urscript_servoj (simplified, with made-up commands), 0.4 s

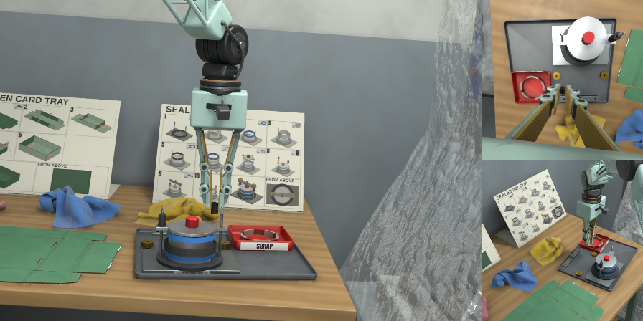R joints 37 53 76 0 50 -37, 786 -574 112, 2 -2 -100, 0 100 -2, 15. Torso joints 143. Camera -554 -596 451, 98 -2 -18, -1 -100 7
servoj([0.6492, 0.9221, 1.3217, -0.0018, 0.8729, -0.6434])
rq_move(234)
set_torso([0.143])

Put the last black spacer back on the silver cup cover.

servoj([0.7140, 0.8165, 1.4644, -0.0005, 0.8514, -0.7071])
rq_move(242)
